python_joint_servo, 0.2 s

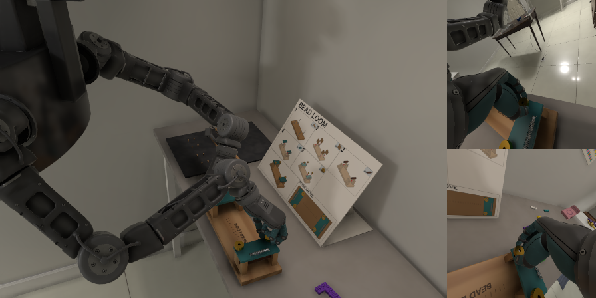R joints 40 13 -50 86 5 -86 62, 614 -62 96, 1 1 -100, 96 -28 1, 18, tips 14 29 124, 24 63 126, 6 62 125, -10 42 57. L joints 48 38 -63 99 89 -72 -58, 440 71 96, -1 1 -100, 28 96 1, 18, tips 16 -28 124, 24 -61 126, 6 -62 125, -10 -42 56. Torso joints 411. Base. Camera 587 -791 866, -11 82 -56, 99 14 0
right.servo_j([0.702, 0.221, -0.869, 1.498, 0.089, -1.496, 1.088])
right.gripper.move(0.018)
right.move_thumb(0.014, 0.029, 0.124)
right.move_index(0.024, 0.063, 0.126)
right.move_middle(0.006, 0.062, 0.125)
right.move_ring(-0.010, 0.042, 0.057)
left.servo_j([0.832, 0.671, -1.103, 1.736, 1.551, -1.258, -1.010])
left.gripper.move(0.018)
left.move_thumb(0.016, -0.028, 0.124)
left.move_index(0.024, -0.061, 0.126)
left.move_middle(0.006, -0.062, 0.125)
left.move_ring(-0.010, -0.042, 0.056)
torso.move(0.411)
base.move(0.000, 0.000, 0.000)

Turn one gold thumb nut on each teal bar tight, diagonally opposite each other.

right.servo_j([0.725, 0.105, -0.854, 1.386, -0.047, -1.675, 1.328])
right.gripper.move(0.003)
right.move_thumb(0.018, 0.043, 0.120)
right.move_index(0.022, 0.053, 0.123)
right.move_middle(0.006, 0.057, 0.123)
right.move_ring(-0.010, 0.042, 0.056)
left.servo_j([0.897, 0.577, -1.134, 1.603, 1.640, -1.444, -1.316])
left.gripper.move(0.003)
left.move_thumb(0.016, -0.043, 0.120)
left.move_index(0.023, -0.053, 0.123)
left.move_middle(0.006, -0.057, 0.123)
